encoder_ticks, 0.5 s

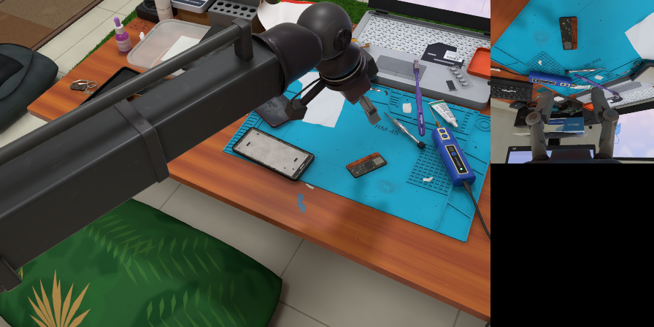R joints 20 164 154 -6 -65 14, 869 -319 156, 36 -23 -90, 54 84 0, 44. Torso joints 233. Camera 292 -500 717, 52 39 -76, 52 -85 -8
2276,164,154,1979,1303,2209,44,233

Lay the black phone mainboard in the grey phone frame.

2276,163,153,1976,1312,2211,44,175
